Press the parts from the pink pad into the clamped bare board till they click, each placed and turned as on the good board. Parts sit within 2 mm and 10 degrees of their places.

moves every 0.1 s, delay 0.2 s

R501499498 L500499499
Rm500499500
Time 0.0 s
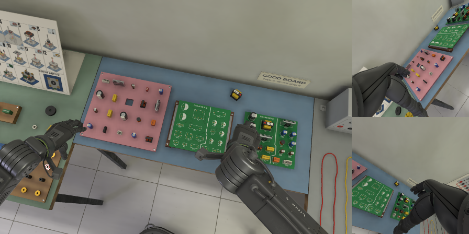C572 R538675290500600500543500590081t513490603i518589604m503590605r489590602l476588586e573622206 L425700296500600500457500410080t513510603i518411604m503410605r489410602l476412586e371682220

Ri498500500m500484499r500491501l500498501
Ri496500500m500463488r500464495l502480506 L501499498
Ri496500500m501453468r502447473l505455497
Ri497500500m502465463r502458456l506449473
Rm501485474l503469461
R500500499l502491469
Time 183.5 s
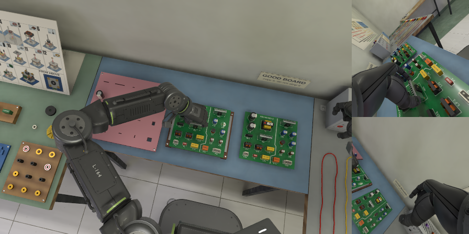C572 R601663300500600500495500600029t513510604i512568605m506537563r492534556l482532550e650632219 L519737322500600500402500521025t513487604i513436605m505462553r492464547l482465542e436669294

L499503498
L499503499
L500503499
L500502499
hold
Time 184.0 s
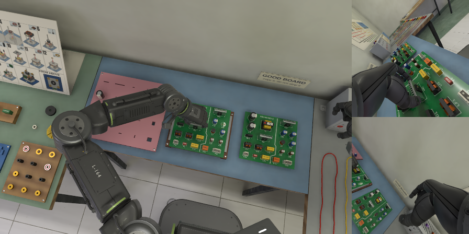C572 R601663300500600500495500600029t513510604i512568605m506537563r492534556l482532550e650632219 L519737322501600502402501521025t513487604i513436605m505462553r492464547l482465542e435670294

hold
L500502499t501475495i502523494l500500501
L500503499t503465489i504533488
L500506499t503464488i505534487
L500508499t504464487i505535486
L500511499
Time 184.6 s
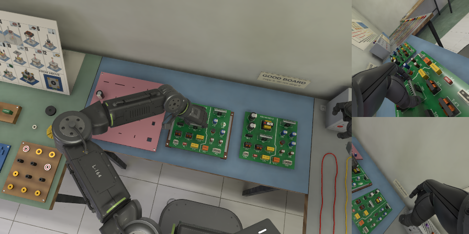C572 R601663300500600500495500600029t513510604i512568605m506537563r492534556l482532550e650632219 L519738322501600502402501521024t513486604i513436605m505462553r492464548l482465543e435670294

L500512500l500500499
L500512500500500500500
hold
L499508499
Lt503463488i505533488r499499499
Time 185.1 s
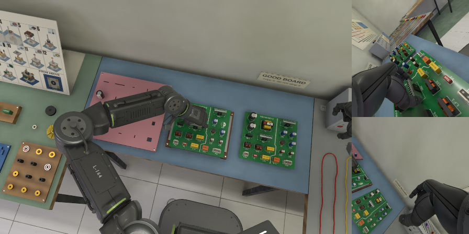C572 R601663300500600500495500600029t513510604i512568605m506537563r492534556l482532550e650632219 L519740322501600502402501521024t513487604i512437605m505462553r492464547l481465543e436671294

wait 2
L499502499t501480496i502518496
L499498499t500500499i499500500r501501500e500495501
L499493499t500501500i499499500
L500487499t500502500i500499500
L499480500t500502500i500499500
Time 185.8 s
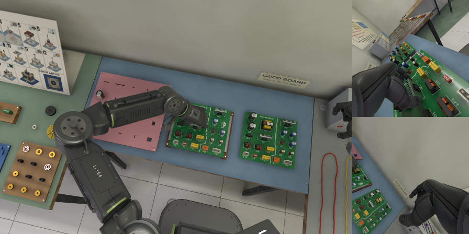C572 R601663300500600500495500600029t513510604i512568605m506537563r492534556l482532550e650632219 L519740322501600502402501521027t513488604i512435605m505462553r492464547l481465542e436671294

L496476501499499501500t500502500i500498500
L485478504498496501500t500505500i500494500m500501503r500501503l501502502
L471482509498493501500t500496500i500502500m500501510r500502509l501502508
L452489516498488501500t500493500i500505500m500501509
L436494521499484500500t500494500i500505500e467501469
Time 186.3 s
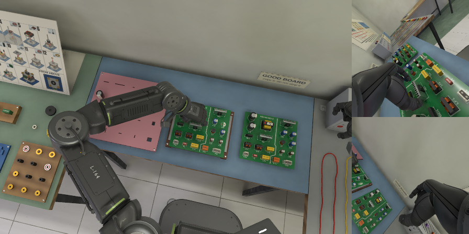C572 R601663300500600500495500600029t513510604i512568605m506537563r492534556l482532550e650632219 L517733323500600501402500519033t513492604i512431605m505463555r492465549l482466544e434668293

L425497525500481500500t500495500i500504500e465501464
L419499527500480500500t500496500i501504500r499500500
L417500528500479500500t501485497i502515497m500500498r499500498l500500498
L416500528500479501500t500499500i500502500m500499500r499500500l500501500
L415500528500479501500i499496501m500500501
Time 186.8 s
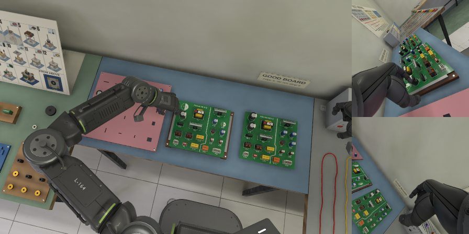C572 R600663300500600500495500600029t513510604i512568605m506537563r492534556l482532550e650632219 L492731331501600500400501498019t513483604i513439605m505464562r492466556l482467550e422668281

L415500528500479501500m500500501r500500501l500500501
L415500528500479501500
L415500528500479501500e493501490
L416502528500479501500e497501496
L419505527500479501500e501500503
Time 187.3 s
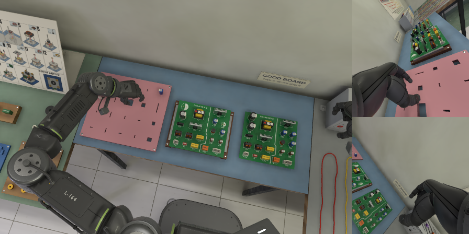C572 R600663300500600500495500600029t513510604i512568605m506537563r492534556l482532550e650632219 L460731342501600500404501470019t513483604i512438606m505464562r491467556l482467550e414670270

L429510524500482501500
L441513520501485501500
L460514513501490501500
L477513507
L490509503
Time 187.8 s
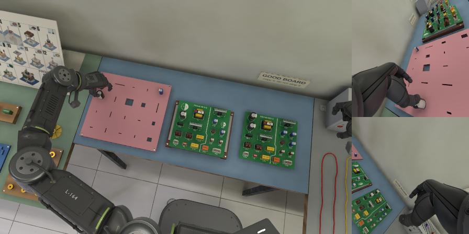C572 R600663300500600500495500600029t513510604i512568605m506537563r492534556l482532550e650632219 L432734352501600499414501448020t513483604i512438606m505464562r491467556l482467550e415671271

hold
hold
hold
hold
hold
hold
